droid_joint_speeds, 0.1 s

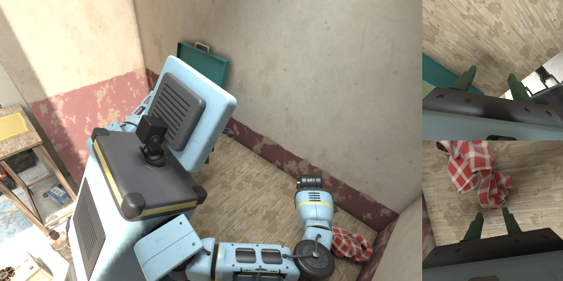R joints 123 44 -99 85 -103 91 -65, 601 -346 80, 9 -29 -95, -96 -28 0, 43. L joints 140 31 -90 118 110 -91 37, 395 94 207, 0 0 -100, -77 -63 0, 71. Torso joints 368. Base. Camera -10 -488 924, 43 61 -66, 83 -56 2

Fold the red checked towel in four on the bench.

[-0.13, -0.13, -0.05, -0.12, -0.10, 0.01, 0.40, 0.61, 0.00, 0.00, 0.00, 0.00, 0.00, 0.00, 0.00, 0.36, 0.000, 0.000, 0.000, 0.00]
